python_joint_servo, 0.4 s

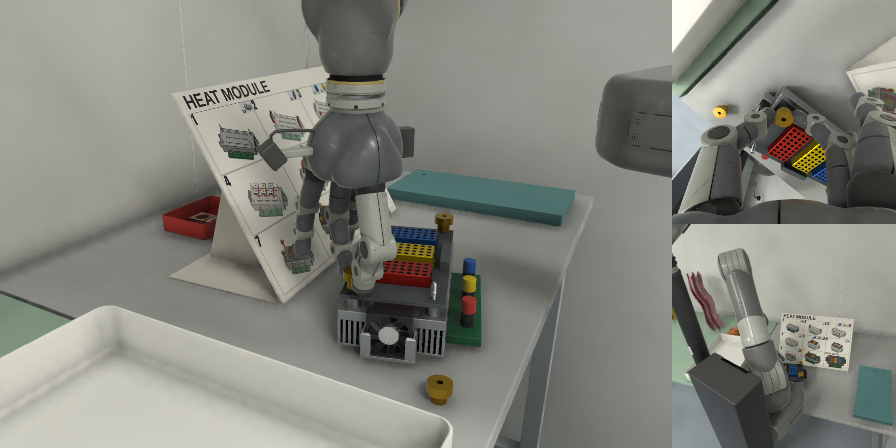R joints -61 31 -15 129 14 26 43, 337 297 95, 0 0 -100, 93 -37 0, 19, tips 0 -23 176, 30 94 176, 0 19 178, -30 102 174. Torso joints 845. Base. Camera -68 699 361, 69 -63 -35, -68 -73 0
arm.servo_j([-1.059, 0.547, -0.263, 2.245, 0.252, 0.453, 0.752])
arm.gripper.move(0.019)
arm.move_thumb(0.000, -0.023, 0.176)
arm.move_index(0.030, 0.094, 0.176)
arm.move_middle(0.000, 0.019, 0.178)
arm.move_ring(-0.030, 0.102, 0.174)
torso.move(0.845)
base.move(0.000, 0.000, 0.000)

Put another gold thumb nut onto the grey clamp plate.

arm.servo_j([-1.062, 0.549, -0.262, 2.242, 0.252, 0.454, 0.755])
arm.gripper.move(0.020)
arm.move_thumb(0.000, -0.024, 0.176)
arm.move_middle(0.000, 0.021, 0.178)
arm.move_ring(-0.030, 0.101, 0.174)
